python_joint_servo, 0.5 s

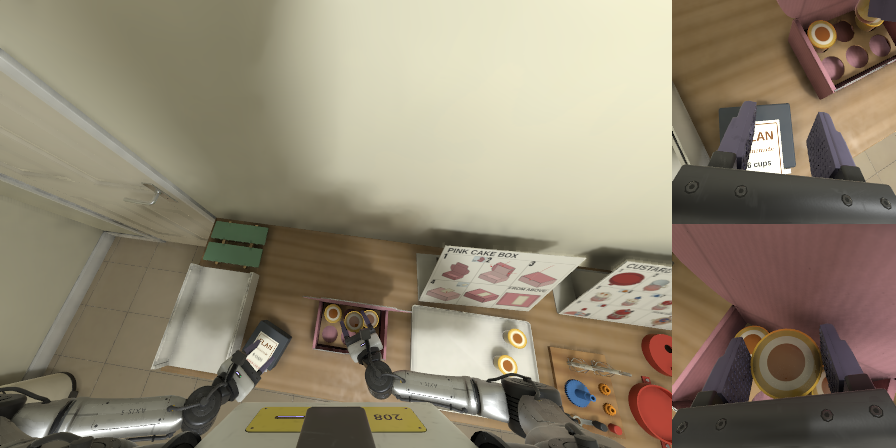R joints -4 35 -84 111 -63 -60 -97, 185 -58 144, 80 33 -51, 43 -90 9, 63. L joints 0 68 -95 131 -58 -44 -96, 102 213 202, 52 -48 -71, -68 -73 0, 50. Torso joints 749. Base. Head 0 69. Camera 216 0 932, 36 0 -93, 0 -100 0
right.servo_j([-0.069, 0.604, -1.463, 1.932, -1.101, -1.041, -1.694])
right.gripper.move(0.063)
left.servo_j([-0.001, 1.192, -1.664, 2.287, -1.013, -0.775, -1.672])
left.gripper.move(0.050)
torso.move(0.749)
base.move(0.000, 0.000, 0.000)
head.move(0.000, 1.200)

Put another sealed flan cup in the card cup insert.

right.servo_j([-0.051, 0.589, -1.462, 1.892, -1.089, -1.005, -1.685])
right.gripper.move(0.057)
left.servo_j([0.000, 1.193, -1.664, 2.288, -1.013, -0.774, -1.672])
